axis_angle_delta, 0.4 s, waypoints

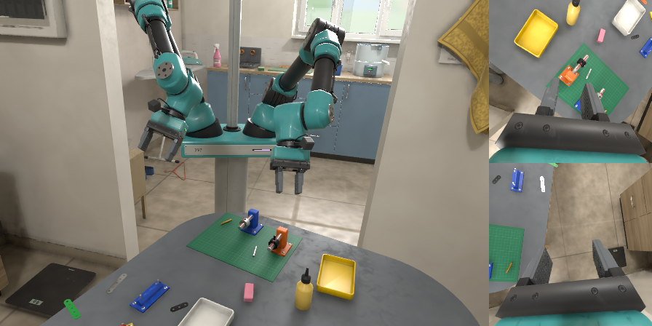R 659 -268 211, 47 -41 -78, -35 -90 27, 69. L 793 77 159, 57 -9 -81, -7 -100 6, 38. Camera 1518 -137 536, -91 12 -39, 12 99 4

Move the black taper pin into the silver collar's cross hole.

right position: -1.2 -2.6 1.2; rotation: 0.51 -0.49 0.71 2.4
left position: 6.5 -3.4 -4.0; rotation: 0.62 0.76 0.22 5.1; gripper: 3.0
